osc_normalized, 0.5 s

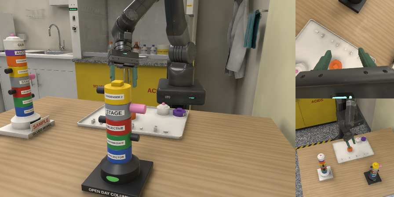R 519 -234 161, 52 11 -84, 43 -89 15, 70. Base. Camera 1275 -80 331, -95 -8 -28, -9 100 1

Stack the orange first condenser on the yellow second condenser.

[-0.356, 0.035, -0.445, 0.241, -0.023, -0.376, -0.28, 0.000, 0.000, 0.000]
